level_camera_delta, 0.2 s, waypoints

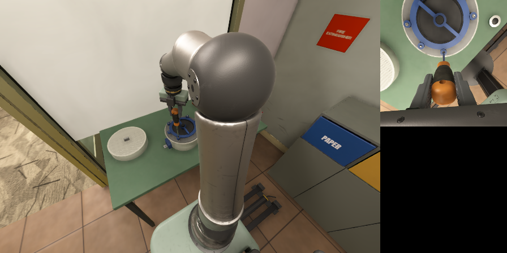R -66 428 481, 0 100 0, 96 0 -28, 31. Base. Camera 723, 0 73 68, 100 0 0

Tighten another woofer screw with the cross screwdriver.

R500500500500500500491 B500500500
